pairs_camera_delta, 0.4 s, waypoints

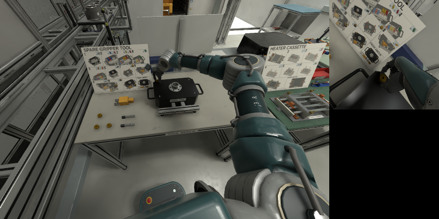R -48 -196 742, -1 61 79, -47 -70 53, 8, tips 7 31 124, 23 62 126, 6 45 69, -10 41 62, -21 40 55. Base. Head -17 52. Camera 1422, 0 -61 -79

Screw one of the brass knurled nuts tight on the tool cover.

position x=+0 y=+0 z=+0 rotation rx=+0.0 ry=+0.1 rz=+0.0 grip=-8 thumb thumb_x=+12 thumb_y=+11 thumb_z=-4 index index_x=-5 index_y=-11 index_z=-4 middle middle_x=+0 middle_y=+0 middle_z=-1 ring ring_x=+0 ring_y=+0 ring_z=+0 little little_x=+0 little_y=+0 little_z=-1 | base forward=+0 left=+0 turn_left=+0.0
